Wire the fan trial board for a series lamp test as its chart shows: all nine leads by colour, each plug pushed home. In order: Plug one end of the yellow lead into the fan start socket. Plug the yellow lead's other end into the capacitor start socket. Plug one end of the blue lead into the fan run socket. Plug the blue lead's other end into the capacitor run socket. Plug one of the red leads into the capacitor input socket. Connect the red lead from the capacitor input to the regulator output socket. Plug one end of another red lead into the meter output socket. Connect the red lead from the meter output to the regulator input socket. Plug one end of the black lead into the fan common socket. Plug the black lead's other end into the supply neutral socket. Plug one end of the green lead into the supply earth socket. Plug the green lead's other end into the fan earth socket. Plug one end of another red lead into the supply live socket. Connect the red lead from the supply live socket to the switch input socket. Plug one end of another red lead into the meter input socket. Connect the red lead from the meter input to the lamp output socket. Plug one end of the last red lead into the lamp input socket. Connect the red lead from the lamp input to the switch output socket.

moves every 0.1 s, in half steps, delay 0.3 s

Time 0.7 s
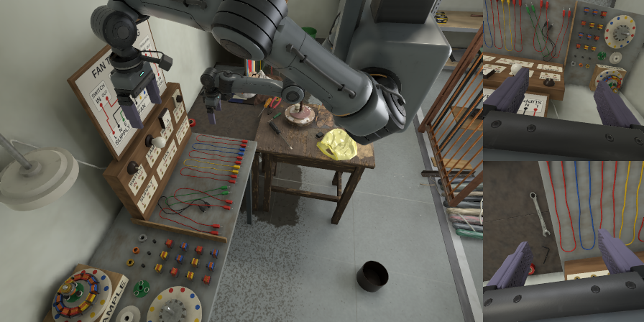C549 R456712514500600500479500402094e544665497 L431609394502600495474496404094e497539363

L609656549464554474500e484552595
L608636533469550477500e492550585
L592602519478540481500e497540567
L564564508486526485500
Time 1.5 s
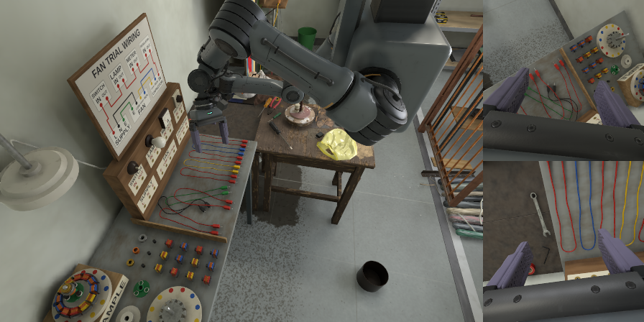C549 R456712514500600500479500402094e544665497 L466661411511585449419478445094e492556396

hold
hold
R498502507503500503500
R492506515508500508500
R487508522514498515500
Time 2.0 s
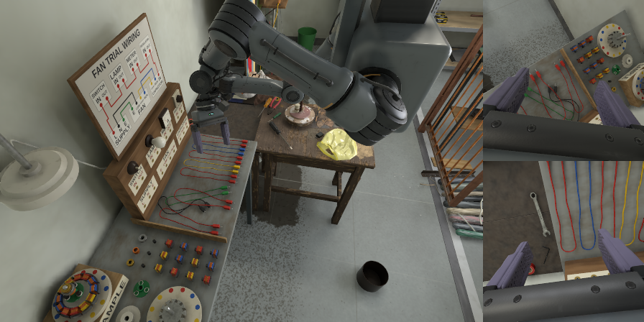C549 R456712514500600500479500402094e544665497 L466661411511585449419478445094e491556396

R481508528518498520500
R478508533519498526500e533512528
R474504534517498533500e541514537
R472500533515498540500e545512544
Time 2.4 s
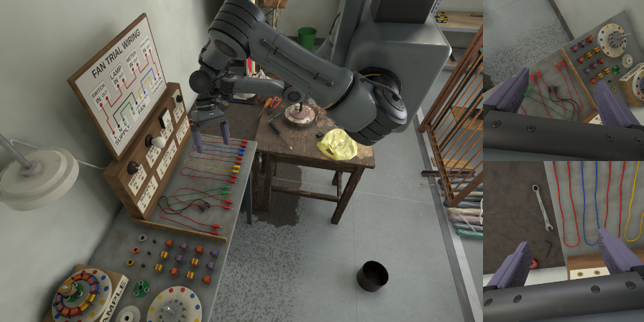C549 R454713516494600506479505402094e546666499 L466661411511585449419478445094e491556396

R470494527510498543500e549510551
R474488517502498545500e551506557
R483486505492494546500e554500562
R494488485480490543500e557494565
